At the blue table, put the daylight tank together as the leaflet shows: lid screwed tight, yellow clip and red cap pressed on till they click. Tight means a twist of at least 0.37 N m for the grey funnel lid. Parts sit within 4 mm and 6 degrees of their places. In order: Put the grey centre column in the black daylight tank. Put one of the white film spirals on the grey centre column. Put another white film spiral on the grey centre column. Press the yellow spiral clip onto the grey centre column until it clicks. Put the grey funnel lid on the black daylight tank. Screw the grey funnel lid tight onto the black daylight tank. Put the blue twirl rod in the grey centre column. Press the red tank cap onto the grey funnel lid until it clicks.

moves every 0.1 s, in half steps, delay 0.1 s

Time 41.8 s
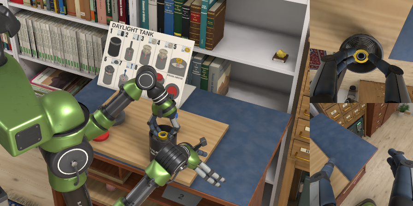C536 R549794556572566522529500404124t500429645i512570646m488570647e451807494 L509794600497600502591503459029t500524645i512479647m488477646e426788588

hold
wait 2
L497496501t500495499i500505499m500504499
Lt500501500i500501500m500501500
L497494501t500502500i500499500m500498500
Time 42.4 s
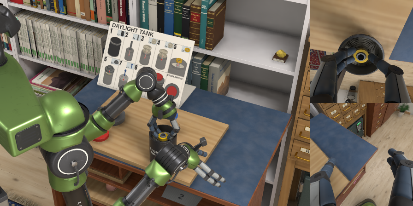C536 R549794556572566522529500404124t500429645i512570646m488570647e451807494 L509795600497600502591503459029t500524645i512479647m488477646e426788588

Lt500502500i500497500m500497500
L498490499t500503500i500496500m500496500
L499486497
L499486497t500501500i500496500
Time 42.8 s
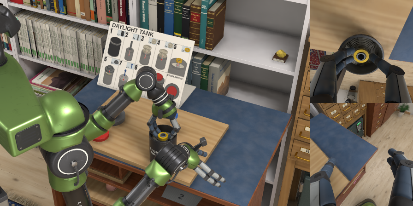C536 R549794556572566522529500404124t500429645i512570646m488570647e451807494 L509793600498600502591503459036t500528645i512476647m488474647e427788588

Lm500499500
Lm500499500
Lt500501500
hold
hold
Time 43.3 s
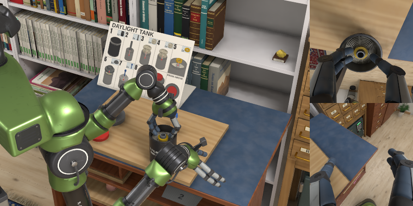C536 R549794556572566522529500404124t500429645i512570646m488570647e451807494 L509792600498600502591503459040t500529645i512472647m488472647e427787588

Lt500491500i500506499m500508500
Lt500489500m500510500
Lt500495500i500506500m500505500
Lt500496500i500505500m500505500
Li500505500
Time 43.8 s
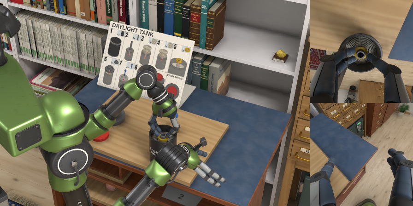C536 R549794556572566522529500404124t500429645i512570646m488570647e451807494 L509792600498600502591503459025t500521645i512479647m488480647e427787588

Lt500496499i500502499m500503499
Lt500490497i500506498m500507498
Lt500499500i500501500m500501500
L497502501t500502501m500499501
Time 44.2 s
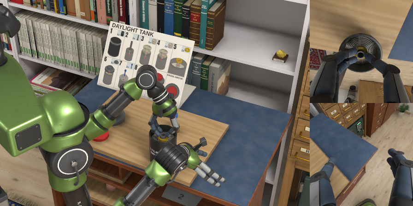C536 R549794556572566522529500404124t500429645i512570646m488570647e451807494 L509792600498600502591503459013t500514644i512484645m488485646e427787588

L497508501i500499501
L496516500
L497520498
L497522498
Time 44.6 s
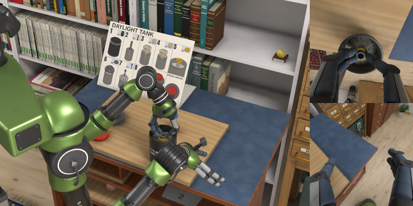C536 R548794556572566522529500404124t500429645i512570646m488570647e451807494 L509794600498600502591503459019t500518645i512482646m488483646e426788588

L498528499
L498530499
hold
L498520499t500499500i500498501m500498501
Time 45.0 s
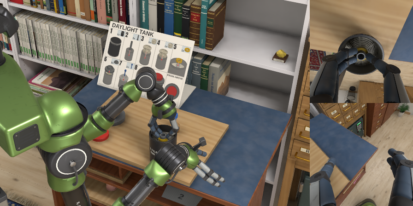C536 R548794556572566522529500404124t500429645i512570646m488570647e451807494 L509794600498600502591503459019t500519645i512483645m488483645e426788588

L498506499t500496498i500501500m500501500
L498488499t500491497i500505499m500504499
L498466499t500488495i500508498m500508498
L497458498t500488495i500509497m500509497
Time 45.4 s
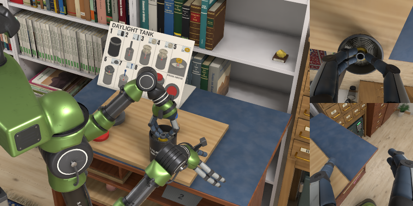C536 R549794556572566522529500404124t500429645i512570646m488570647e451807494 L509794600497600502591503459014t500515644i512484645m488483645e427788588

L494464499t500497499i500503499m500504499
Lt500510505i500494503m500494503
Lt500512505
hold
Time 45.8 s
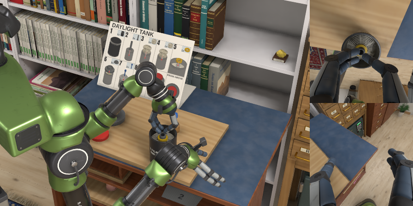C536 R548794556572566522529500404124t500429645i512570646m488570647e451807494 L508789600498600502591503459014t500515645i512485646m488485646e429786588

hold
hold
hold
R497492498 L496494500
R497484501e502486501 L497486501e502486501
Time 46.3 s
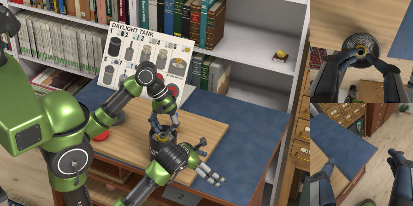C536 R549794556572566522529500404124t500429645i512570646m488570647e451807494 L509789600498600502591503459019t500519645i512483647m488483647e429786588

R497474501e502474501 L498474499e500474500
R497462501e500460500 L498462499e500460500
R497452498e500452500 L497452498e500452500
R497442498e503448502 L496442500e503444502
